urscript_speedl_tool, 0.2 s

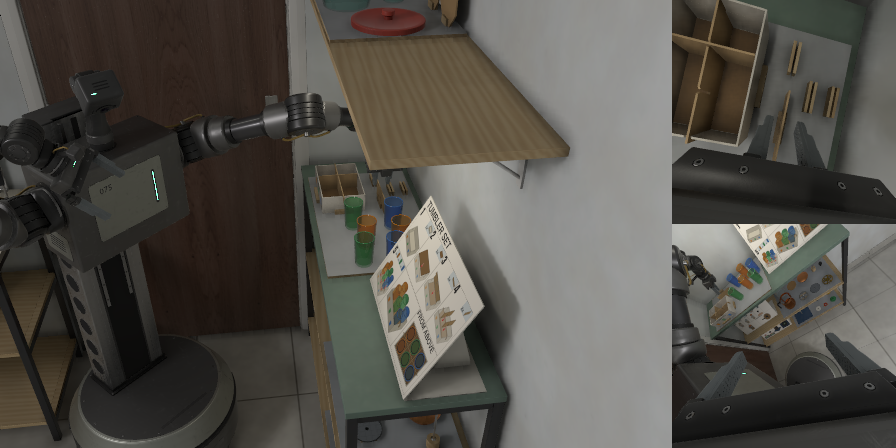R -499 761 1213, 65 73 22, -6 34 -94, 110. L 141 1052 1752, -5 92 39, 99 0 13, 30. Base. Camera 1964, 0 57 82, 100 0 0

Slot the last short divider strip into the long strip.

speedl(in_tool([0.000, 0.000, 0.000, 0.00, 0.00, 0.00]), a=5) # right
rq_move(0) # right
speedl(in_tool([0.004, 0.000, 0.097, 0.00, 0.00, 0.00]), a=5) # left
rq_move(185) # left
set_base([0.000, 0.000, 0.00])
